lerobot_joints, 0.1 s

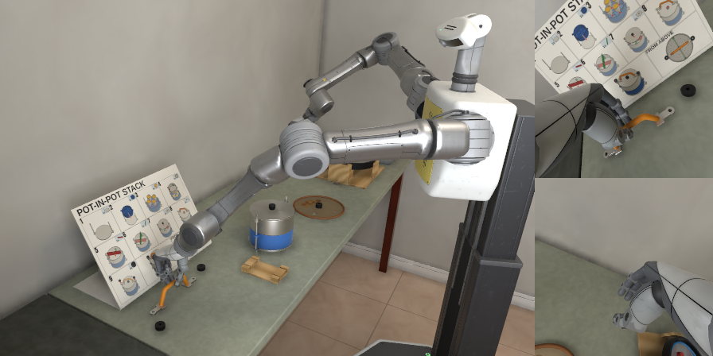R joints 97 97 -121 109 -125 49 -90, 527 -531 219, 1 0 -100, 77 -64 0, 34, tips 14 25 134, 25 76 136, 7 75 136, -11 44 71. L joints 85 34 -133 59 137 -5 -6, 811 269 53, 0 1 -100, -92 39 0, 7, tips 16 -38 134, 25 -61 135, 6 -60 135, -11 -45 62. Torso joints 791. Base. Camera 439 1290 822, 10 -92 -39, -99 -13 4
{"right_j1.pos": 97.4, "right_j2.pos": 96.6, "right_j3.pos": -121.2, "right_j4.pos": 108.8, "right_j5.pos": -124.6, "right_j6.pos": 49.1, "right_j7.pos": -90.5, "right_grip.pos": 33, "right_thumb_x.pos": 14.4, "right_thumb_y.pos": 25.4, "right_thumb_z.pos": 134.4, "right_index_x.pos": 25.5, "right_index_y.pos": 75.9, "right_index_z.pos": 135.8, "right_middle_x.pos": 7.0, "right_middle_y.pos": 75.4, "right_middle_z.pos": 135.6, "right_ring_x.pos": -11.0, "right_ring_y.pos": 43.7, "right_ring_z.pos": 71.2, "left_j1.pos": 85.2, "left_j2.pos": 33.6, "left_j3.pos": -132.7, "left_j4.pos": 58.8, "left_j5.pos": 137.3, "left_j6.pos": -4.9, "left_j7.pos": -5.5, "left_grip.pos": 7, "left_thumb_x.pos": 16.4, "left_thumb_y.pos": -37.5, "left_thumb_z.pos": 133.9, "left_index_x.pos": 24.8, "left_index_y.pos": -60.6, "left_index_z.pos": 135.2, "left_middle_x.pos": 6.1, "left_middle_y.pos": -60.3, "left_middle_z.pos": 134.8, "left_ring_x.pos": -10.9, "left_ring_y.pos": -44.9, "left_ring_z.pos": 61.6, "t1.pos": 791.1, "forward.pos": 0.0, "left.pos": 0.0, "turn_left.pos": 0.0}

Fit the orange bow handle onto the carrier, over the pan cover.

{"right_j1.pos": 97.4, "right_j2.pos": 96.6, "right_j3.pos": -121.2, "right_j4.pos": 108.8, "right_j5.pos": -124.6, "right_j6.pos": 49.1, "right_j7.pos": -90.5, "right_grip.pos": 33, "right_thumb_x.pos": 14.3, "right_thumb_y.pos": 25.5, "right_thumb_z.pos": 134.4, "right_index_x.pos": 25.5, "right_index_y.pos": 76.1, "right_index_z.pos": 135.8, "right_middle_x.pos": 7.0, "right_middle_y.pos": 75.6, "right_middle_z.pos": 135.6, "right_ring_x.pos": -11.0, "right_ring_y.pos": 43.7, "right_ring_z.pos": 71.3, "left_j1.pos": 85.5, "left_j2.pos": 33.5, "left_j3.pos": -133.2, "left_j4.pos": 59.1, "left_j5.pos": 137.5, "left_j6.pos": -4.6, "left_j7.pos": -5.3, "left_grip.pos": 0, "left_thumb_x.pos": 17.8, "left_thumb_y.pos": -56.1, "left_thumb_z.pos": 127.3, "left_index_x.pos": 23.1, "left_index_y.pos": -50.9, "left_index_z.pos": 131.3, "left_middle_x.pos": 5.8, "left_middle_y.pos": -52.6, "left_middle_z.pos": 131.1, "left_ring_x.pos": -10.9, "left_ring_y.pos": -45.4, "left_ring_z.pos": 60.5, "t1.pos": 791.1, "forward.pos": 0.0, "left.pos": -0.1, "turn_left.pos": 0.0}
